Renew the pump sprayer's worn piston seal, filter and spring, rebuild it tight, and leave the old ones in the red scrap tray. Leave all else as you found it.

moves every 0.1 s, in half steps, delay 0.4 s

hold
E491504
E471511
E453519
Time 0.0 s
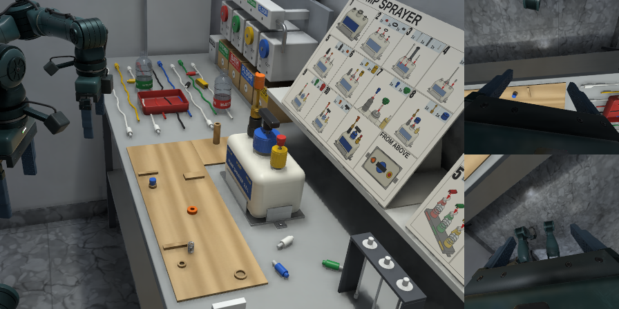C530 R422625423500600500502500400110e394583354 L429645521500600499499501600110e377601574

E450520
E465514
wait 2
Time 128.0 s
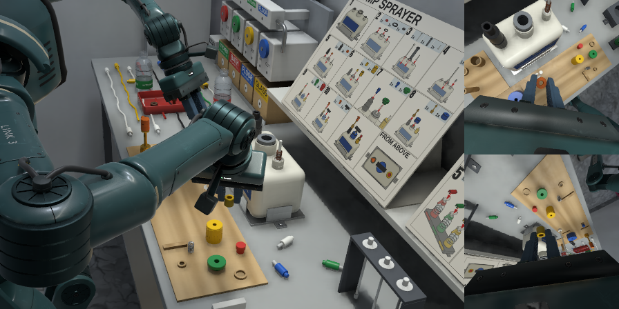C530 R508628434507586550401501513016e463577344 L493632503544587477454500411020e431569578

L510502495
L510502497
L510500497e506494494
L510500495
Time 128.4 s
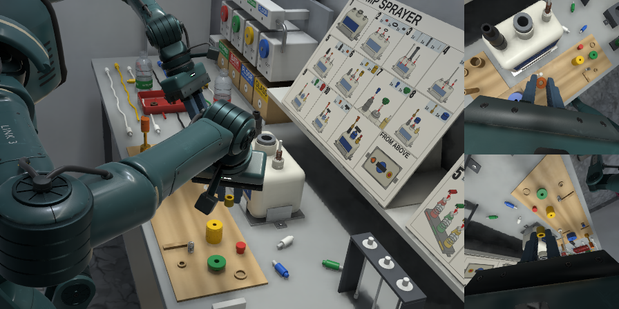C530 R508628434507586550401501513016e463577344 L495632502544587477454500411020e432570578

L510502495
L510502497
L508502496
L505506498
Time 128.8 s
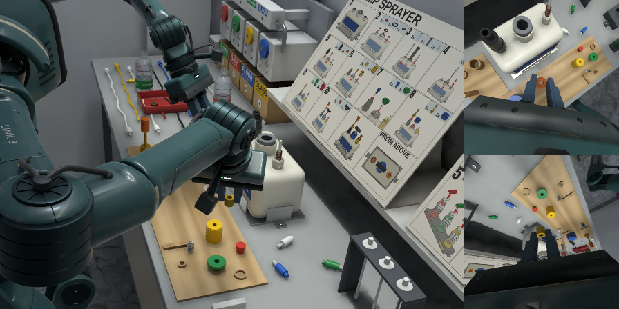C530 R508628434507586550401501513016e463577344 L497632502544587477454500411020e433569577

L503510499
L500512500
L500512500
L500512500
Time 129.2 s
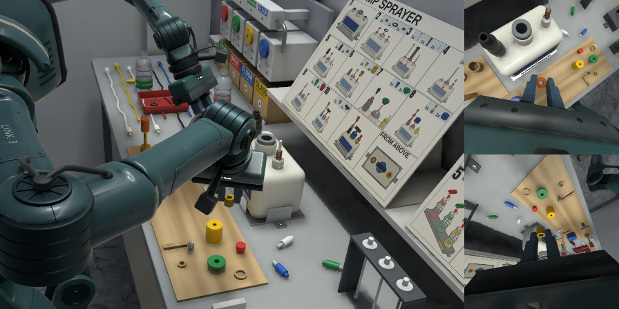C530 R508628434507586550401501513016e463577344 L499633501544587477454500411020e435569575

L500510500
L500508500
hold
L500502500
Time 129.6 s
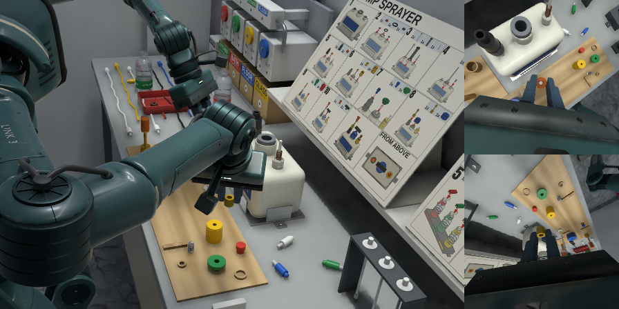C530 R508628434507586550401501513016e463577344 L499635501544587477454500411020e435571575

hold
hold
L500526500
L500554500
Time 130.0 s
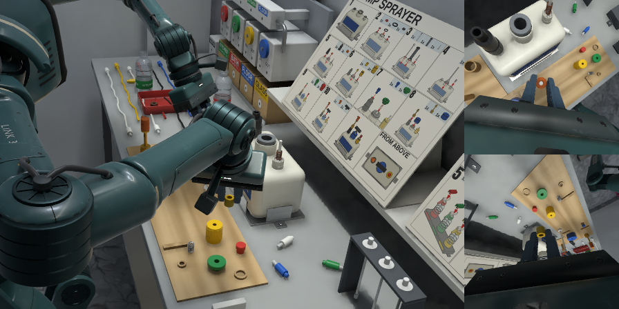C530 R508628434507586550401501513016e463577344 L499637501544587477454500411021e436572575

L500570500
L502572501
L499574502
L500574500
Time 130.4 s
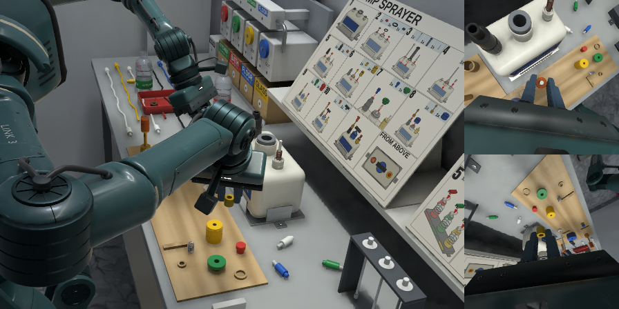C530 R508628434507586550401501513016e463577344 L499639501544587477454500411021e436573575

L500570500
L500560500
L500544500
L500528500
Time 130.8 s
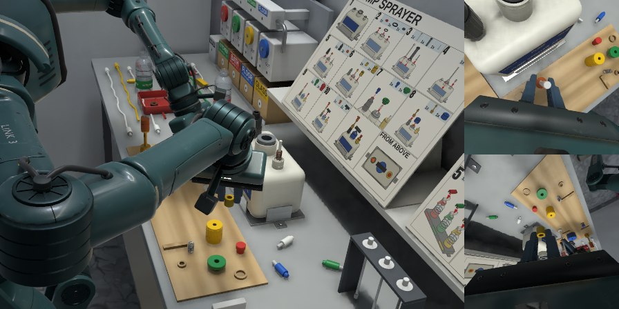C530 R508628434507586550401501513016e463577344 L499656501544587477454500411021e437582573

L500512500
L500504500500500500519
L500500500
hold
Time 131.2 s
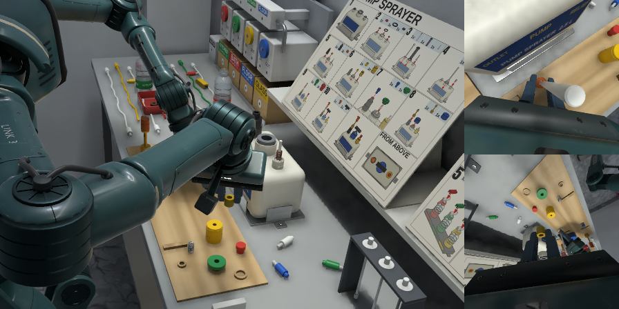C530 R508628434507586550401501513016e463577344 L499668501544587477454500411021e437590571

hold
L500494500
L500468500
L500438500
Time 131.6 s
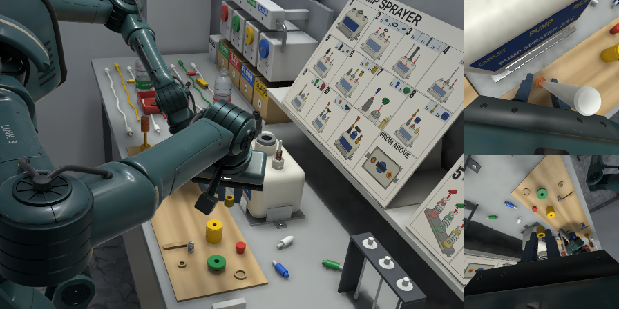C530 R508628434507586550401501513016e463577344 L499669500544587477454500411040e437591571

L500406500
L500386500
L500378500
L497386501501496503490
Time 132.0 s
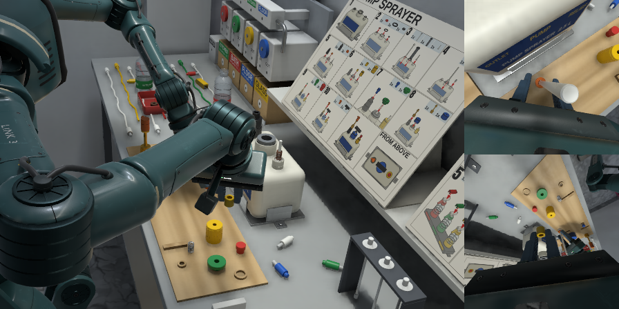C530 R508628434507586550401501513016e463577344 L499664500544587477454500411040e437589571

L490410516502478505500e495440502
R500498506 L482434532503458510500e493450502
R495494530500498500500 L474458548505436517500e496460499
R490488562500496500500 L467476556503422520500
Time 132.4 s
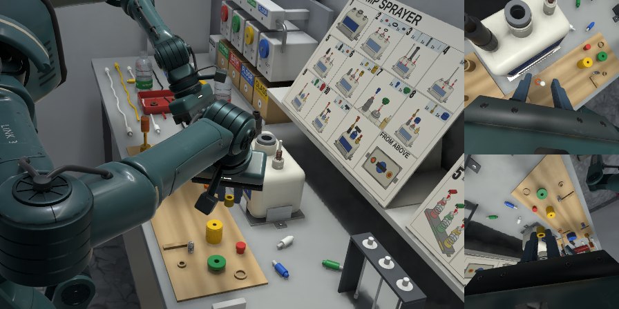C530 R508628434507586550401501513016e463577344 L499640501544587477454500411040e436576574

R487480595500494500500e570510553 L464486559501414522500
R481478617500490500500e586508574 L459494560498412523500
R480480627500490500500e588508585 L459498560494410523500
R480484627500490500500e584510598 L458502557490412522500
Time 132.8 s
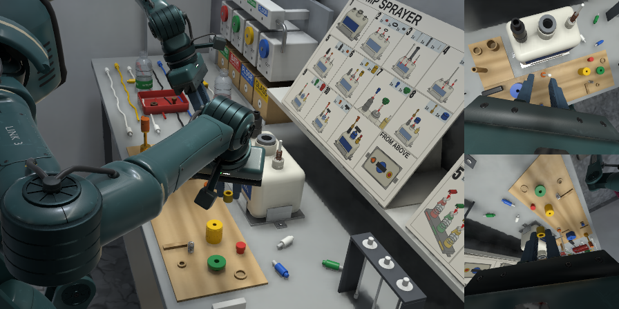C530 R507627438506586550401500512016e465578345 L494627508541591495489500401030e434565575

R479488629500490500500e576508608 L457502555485412518500
R479494629501490498500e565508615 L458506551484412515500
R481508625501492498500e552506615 L461508550480412514500
R482524615502492501500 L462508548479414512500
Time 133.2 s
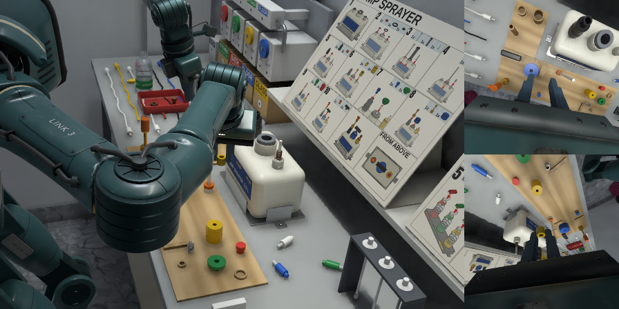C530 R503623463503587550400500505016e482580360 L486626521522597512551500414030e433562575

R485538582502494501500 L464508547478414507500
R493544544 L465508545478414503500
R496532516501498498500 L467510545477414498500e416514540
L472510543478418496500e413514535
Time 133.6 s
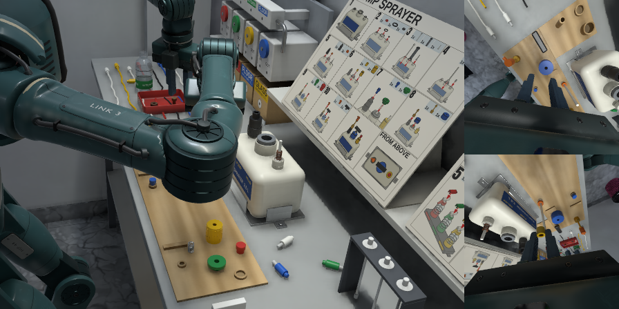C530 R498623490500587549400500498016e496581385 L477627532503600506593500463030e426564582

L478508537482434496500e425512526
L484506526489452496500e448508513
L493504512495474496500
L497502503
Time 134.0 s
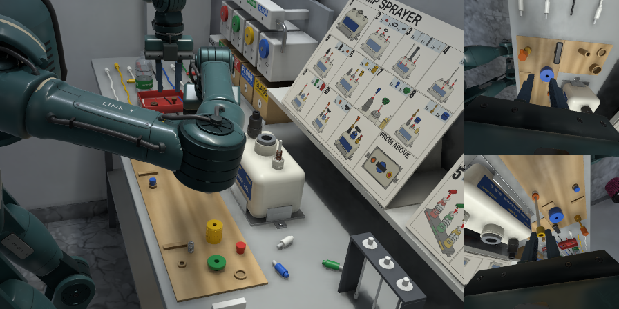C530 R496630499498587550400501496016e499585396 L470629542503600491596500526030e410568590

hold
hold
hold
R502502505
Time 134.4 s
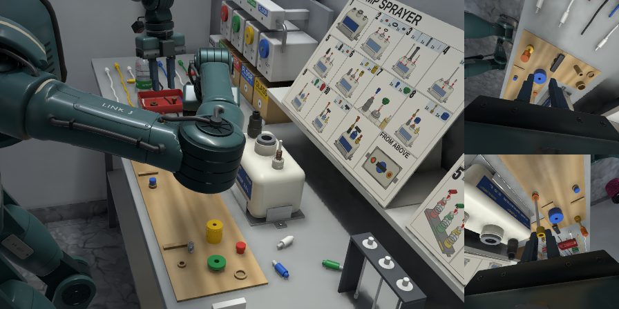C530 R496630499498587550400501496016e499586396 L467630546509598485584500554030e398570594

R504502508
R503502510
R502502511
R504502512
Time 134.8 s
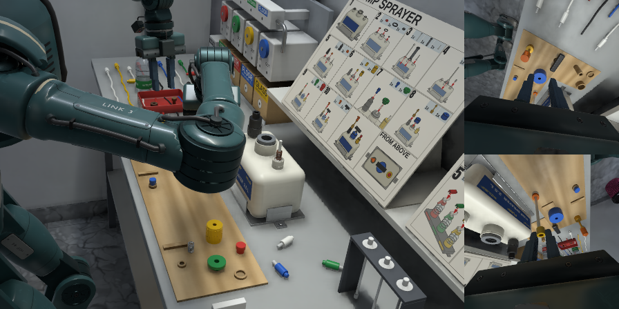C530 R496630499498587550400501496016e499586396 L467630546509598485584500554030e398570594

R505502510
R503502510
R503504510
R502506507
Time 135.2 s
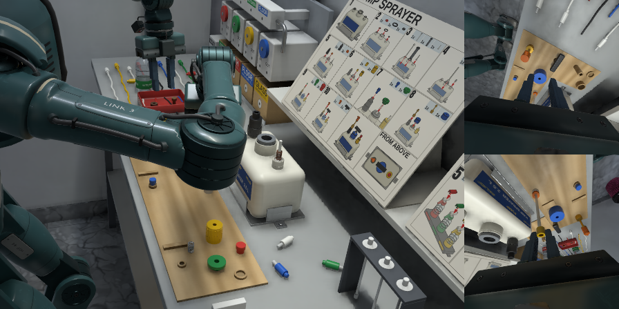C530 R497630501498587550400501496016e499586398 L467630546509598485584500554030e398570594

R499510502
R500510500
R500510500
R500510500
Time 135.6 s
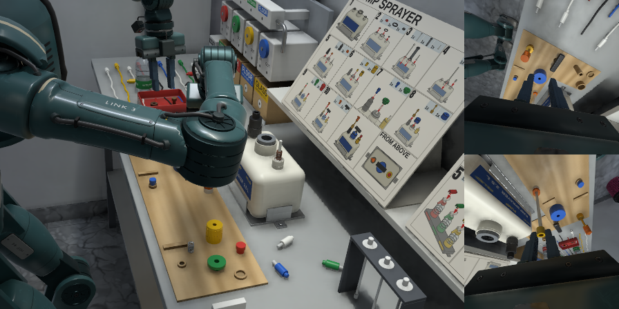C530 R498631503498587550400501496016e499586401 L467630546509598485584500554030e398570594

R500510500
R500506500
hold
hold
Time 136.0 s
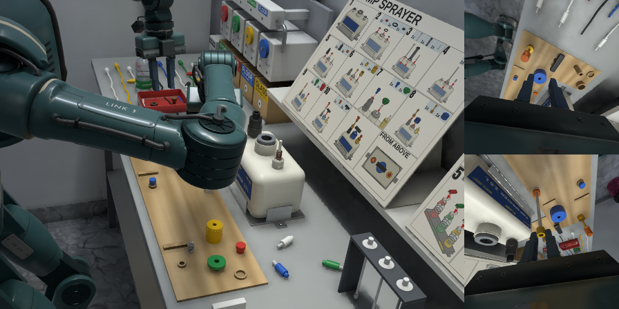C530 R498633504498587550400501496016e499587401 L467630546509598485584500554030e398570594

R500524500
R500550500
R498566499
R500568500
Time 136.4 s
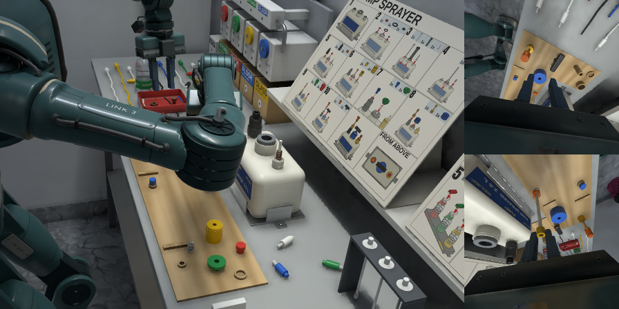C530 R498634504498587550400501496016e499588401 L467630546509598485584500554030e398570594

R498572499
R501572498
R501564498
R500554500
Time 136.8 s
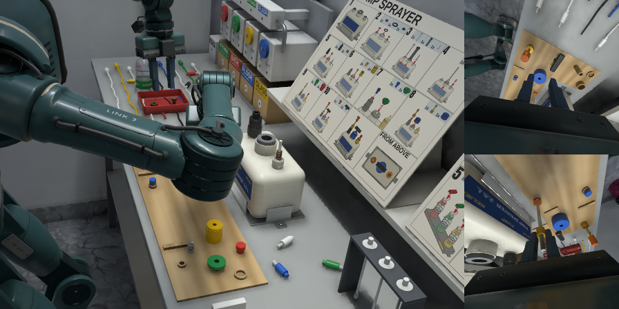C530 R498645504498587550400500496016e498592401 L467630546509598485584500554030e398570594

R498540499e494512504
R498526499
R500512500
R500506500500500500522
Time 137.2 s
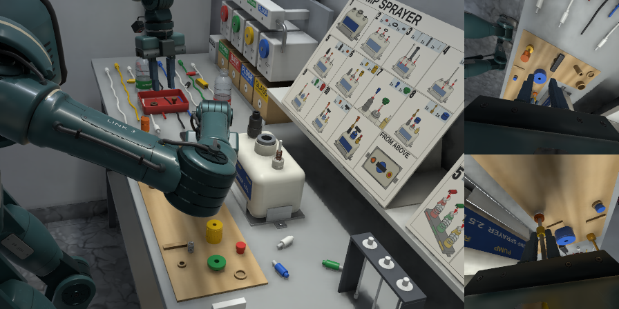C530 R498659504498587550400501496016e496600402 L467630546509598485584500554030e398570594

R501502498
hold
hold
hold
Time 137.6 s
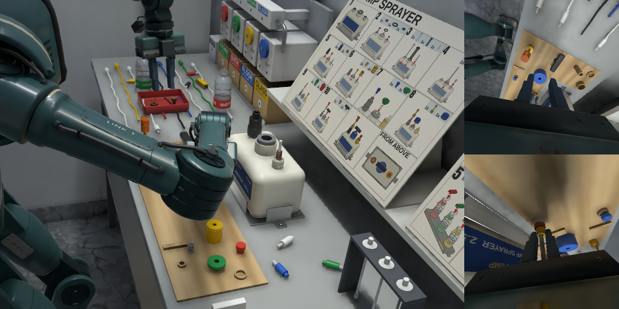C530 R498664504499586550400501496016e495602403 L467630546509598485584500554030e398569594

hold
R500494500
R500470500
R502440501
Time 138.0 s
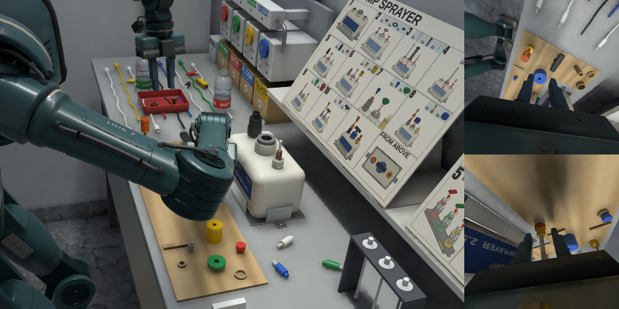C530 R498664503498586550400501496038e495602402 L467630546509598485584500554030e398569594

R501410503
R501390503
R502388501
R500400500499498502500
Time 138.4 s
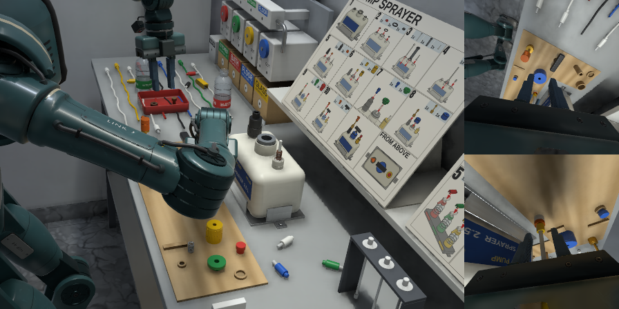C530 R498660503498587550400501496038e495601402 L467630546509598485584500554030e398569594

R498432499496490501500
R498462499489480500490
R496482499480460497500
R494490498470440494500
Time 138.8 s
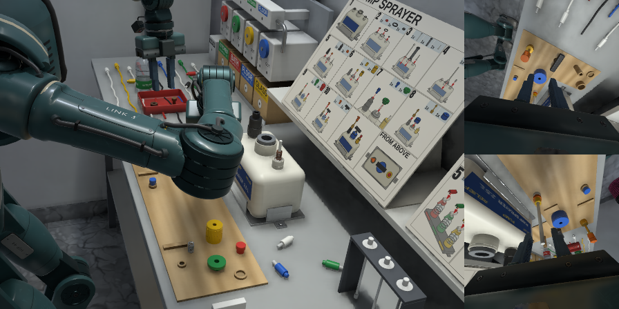C530 R498638503499587550400501496038e498591401 L467630546509598485584500554030e398569594

R493496495466428488500
R496496494466424481500
R499496496468424478500
R503496497473428475500
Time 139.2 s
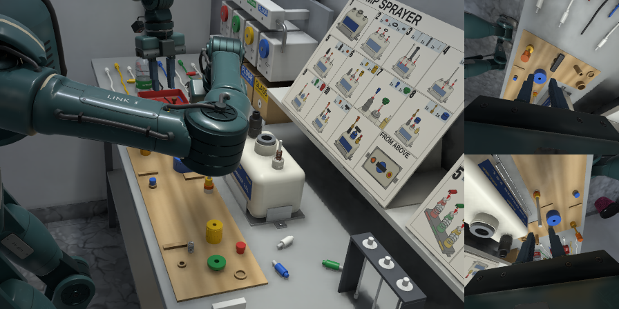C530 R497630503490592539404501474028e500584405 L467630546509598485584500554030e398569594

R503496499480440478500
R503496499487458483500
R503498499495478490500
hold
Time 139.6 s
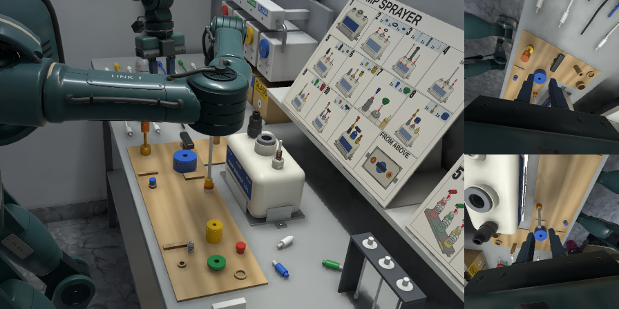C530 R497629502489599513427501431028e500578420 L467630546509598485584500554030e398569594

hold
hold
R501526503
R502552501
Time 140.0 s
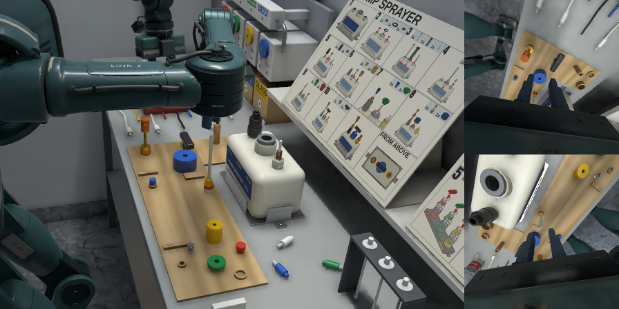C530 R497628502500600501454501411028e499574426 L467630546509598485584500554030e398569594

R502560501
R502550501500500500472
R500530500
hold
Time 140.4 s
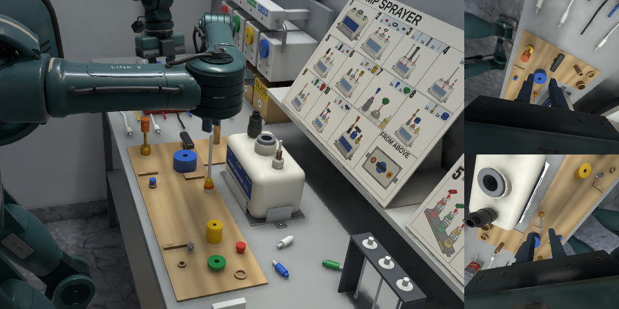C530 R497632502500600501454501411028e499575426 L467630546509598485584500554030e398569594

R500500500
hold
hold
R500496500
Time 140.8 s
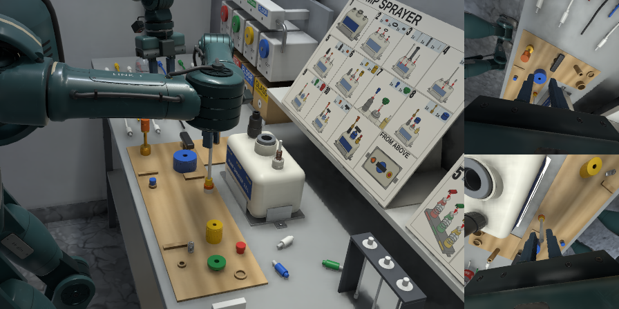C530 R497641502500600501454501411015e499580427 L467630546509598485584500554030e398569594

R500472500
R502444501
R506412500
R515392501
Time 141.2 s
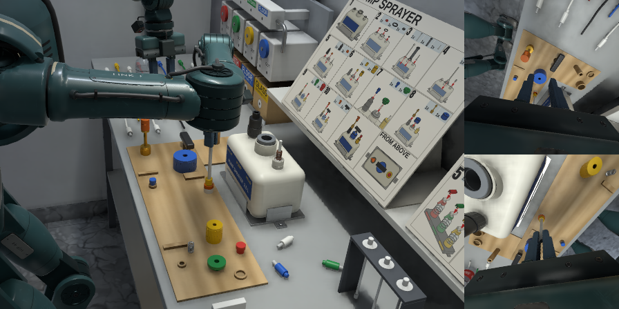C530 R498641502500600501454501411006e499580427 L467630546509598485584500554030e398569594

R536386500
R557394501
R578406501
R592418499
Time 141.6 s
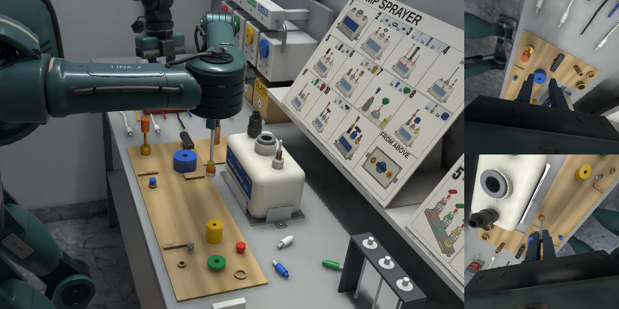C530 R498626502500600501454501411006e499574426 L467630546509598485584500554030e398569594

R600440500
R600466500
R573500499
R541524498499500497500
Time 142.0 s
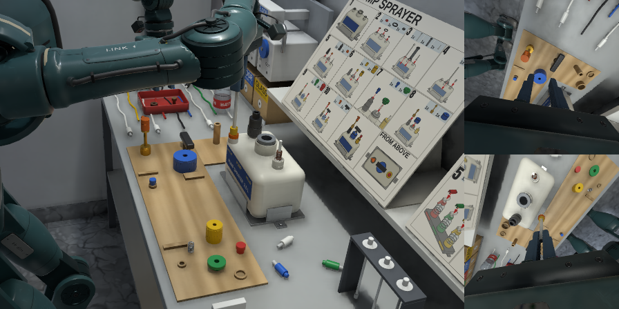C530 R512604502500600501454501411006e498563429 L467630546509598485584500554030e398569594

R520526499
hold
hold
hold
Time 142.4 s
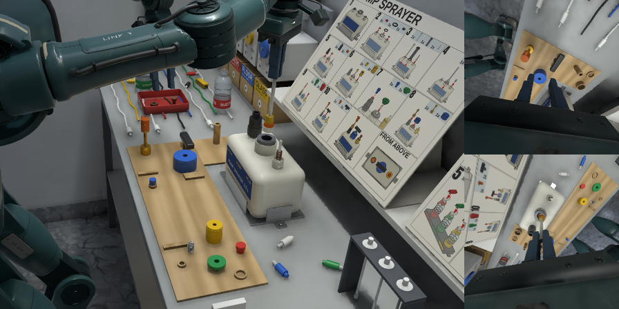C530 R529599503500600501454501411006e495559437 L467630546509598485584500554030e398569594

hold
R497502503
R491502507
R488504509
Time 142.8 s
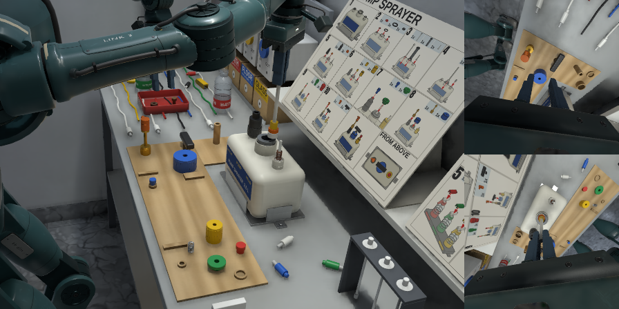C530 R531602503500600500454501411006e494560438 L467630546509598485584500554030e398569594

R491504507
R492504505
R492502505
R494506504
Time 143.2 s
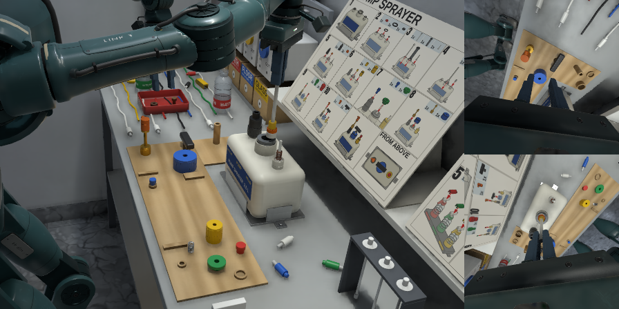C530 R530602503500600500454501411006e494561438 L467630546509598485584500554030e398569594

R497508501
R500510500
R500510500
R500512500
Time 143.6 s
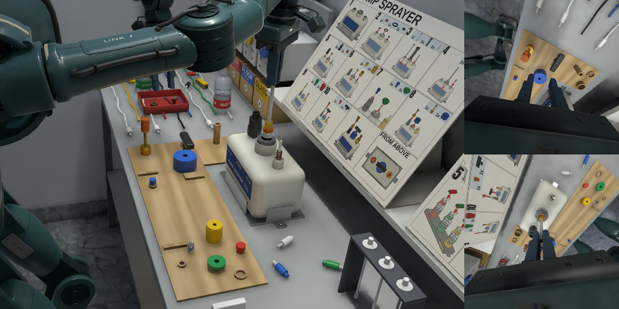C530 R528603505500600500454501411006e494561438 L467630546509598485584500554030e398569594

R500512500
R500510500
R500510500
R500510500
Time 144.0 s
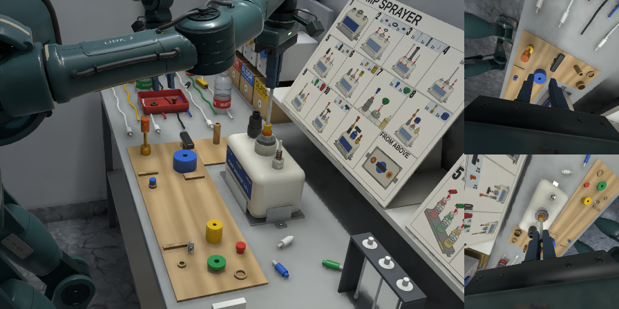C530 R528605505500600500454501411006e495562438 L467630546509598485584500554030e398569594

R500512500
R500512500
R500510500
hold
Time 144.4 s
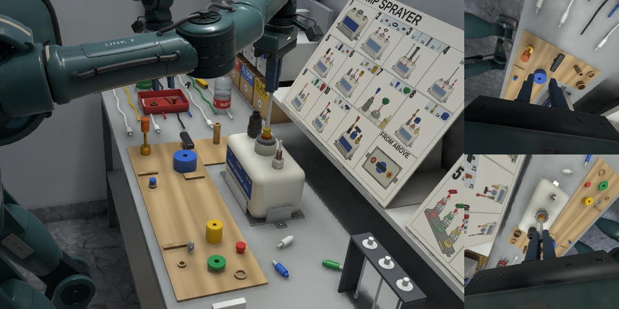C530 R528607505500600500454501411006e495563438 L467630546509598485584500554030e398569594

hold
hold
R500524500
R500550500
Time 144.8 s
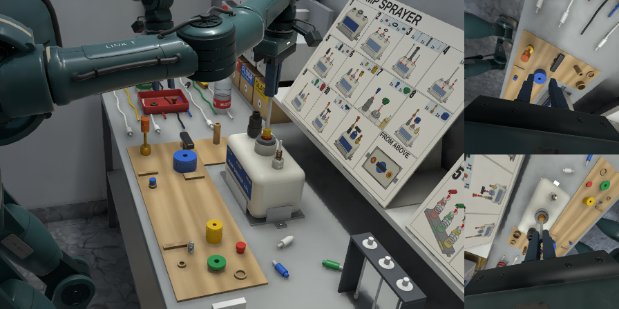C530 R528610505500600500454501411006e495564437 L467630546509598485584500554030e398569594

R500566500
R501568498
R501566498
R500556500
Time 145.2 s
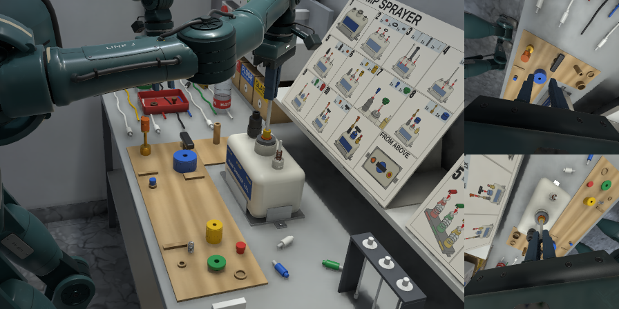C530 R528613505500600500454500411006e495565437 L467630546509598485584500554030e398569594

R500540500
R500524500
R500510500
R500504500500500500522
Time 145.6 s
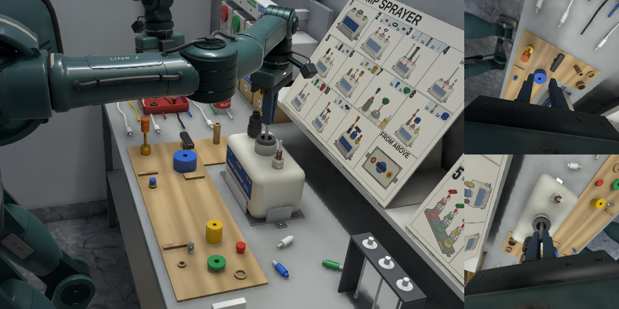C530 R528627505500600500454500411006e496573436 L467630546509598485584500554030e398569594

hold
hold
hold
R500496500
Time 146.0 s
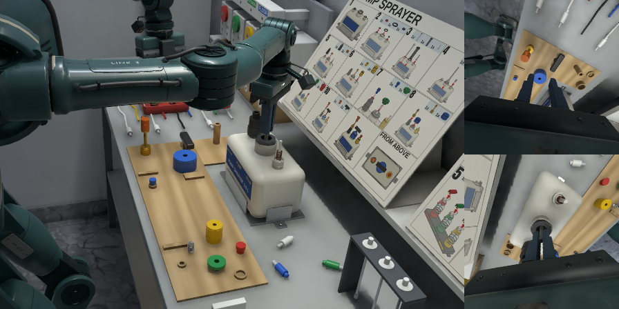C530 R528632505500600501454501411007e496576436 L467630546509598485584500554030e398569594

R500472500
R499448497500500500524 L503498497
R492448476500498500500 L522492480
R482468451500496500500 L547484457
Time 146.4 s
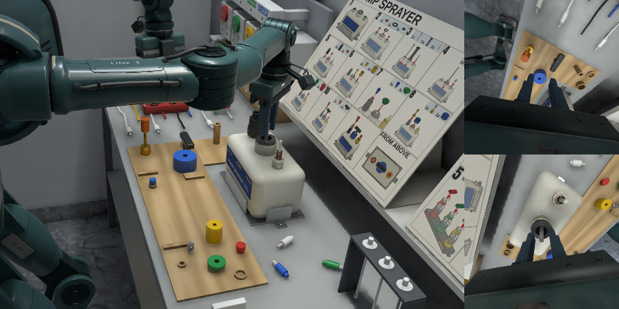C530 R528632505500600500454501411028e496576436 L467630546509598485584500554030e398569594

R473502420500494500500 L572478435
R466532400499492502500 L586474420
R460550392499492502500 L593472414
R460558394499492502500e497520384 L595474413e605482432
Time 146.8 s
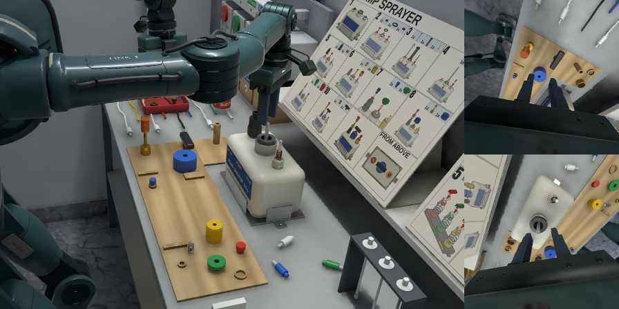C530 R526623501501600500455501411042e497572433 L470629544509598485584500554030e400569593

R461564397499492502500 L595476413e601480420
R460566398499492502500 L596478416
R460568398499492502500 L597478414
R462568399499492502500 L597482414
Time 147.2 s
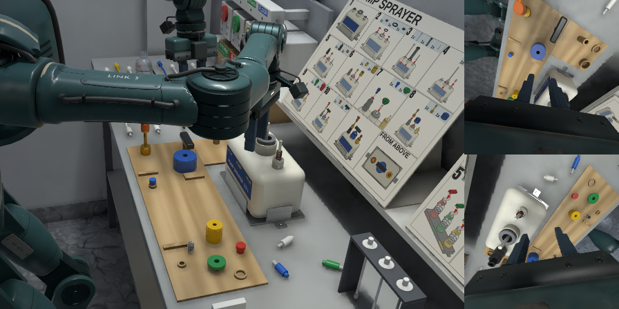C530 R519629481501600501460501408052e501574410 L489624527509598485585501553030e423566584

R463568402499492502500 L598488412
R467564409500494500500 L595496413e561500373
R475550429500496500500 L585510424
R482536451499496502500 L576520436
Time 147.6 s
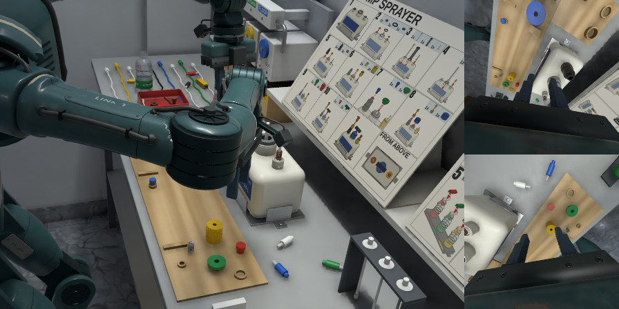C530 R511644459501600501465501406052e497579388 L509619508508598485585501553030e443564566

R489522473 L554546456
R494510487 L530574477
L512584496
L506574502
